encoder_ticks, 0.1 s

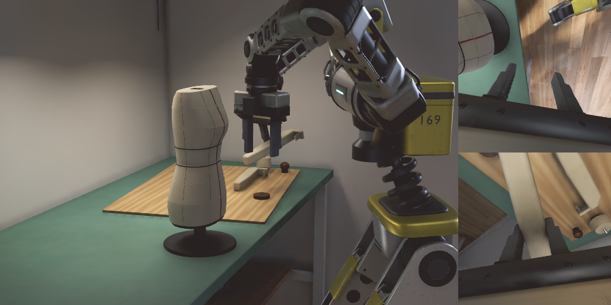R joints 14 124 -38 129 -79 69 -20, 215 -456 144, -21 -17 -96, 64 -77 -1, 33. L joints 141 37 -120 129 -56 71 -57, 303 125 248, 0 0 -100, -75 67 0, 56. Torso joints 379. Base. Camera 428 1486 524, -4 -98 -20, -100 4 0
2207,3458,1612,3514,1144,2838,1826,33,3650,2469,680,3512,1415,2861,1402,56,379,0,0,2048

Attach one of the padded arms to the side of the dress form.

2090,3420,1788,3496,1209,2972,2022,0,3650,2469,680,3511,1415,2861,1402,56,379,0,0,2048
